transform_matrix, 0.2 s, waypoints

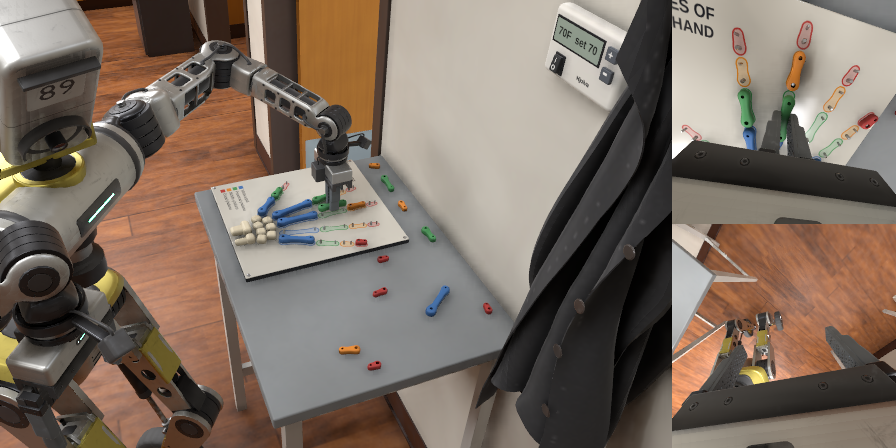R 265 -305 295, 0 0 -100, 0 -100 0, 110. L 370 451 41, 0 0 -100, 59 -81 0, 10. Base. Camera 644 -665 910, -18 76 -63, 97 24 1
right matrix: 1.000 -0.001 0.001 0.265 -0.001 -1.000 0.001 -0.305 0.001 -0.001 -1.000 0.295; gripper: 0.110
left matrix: 0.809 0.588 0.004 0.370 0.588 -0.809 0.004 0.451 0.006 0.000 -1.000 0.041; gripper: 0.010
base: 0.000 0.000 0.000

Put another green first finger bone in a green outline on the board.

right matrix: 1.000 -0.001 0.000 0.264 -0.001 -1.000 0.000 -0.305 0.000 0.000 -1.000 0.295
left matrix: 0.810 0.587 0.005 0.370 0.587 -0.810 0.003 0.450 0.006 0.000 -1.000 0.040; gripper: 0.000
